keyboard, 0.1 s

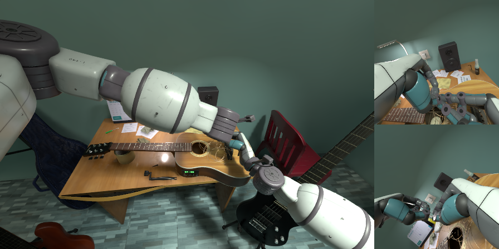R 134 433 442, -91 -4 42, 42 0 91, 0, tips 20 51 154, 25 64 155, 9 54 83. L 113 413 468, 17 93 32, 32 25 -91, 0, tips 24 -49 134, 28 -67 135, 9 -55 81. Base. Head -6 40. Camera 639, 0 64 76, 100 0 0

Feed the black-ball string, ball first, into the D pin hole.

R> d2
